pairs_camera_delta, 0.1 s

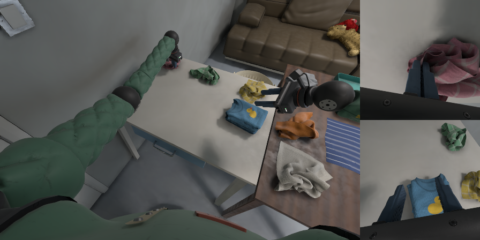R 325 -88 629, -55 -9 83, 56 -78 29, 50. L -37 -378 1096, 6 41 91, -78 -54 30, 2. Base. Head 6 53. Camera 1441, 0 -59 -81

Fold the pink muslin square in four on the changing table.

R: position x=+0 y=+0 z=+0 | L: position x=+0 y=+0 z=+1 rotation rx=+0.1 ry=-0.2 rz=+0.1 grip=-2 | base forward=+0 left=+0 turn_left=+0.0
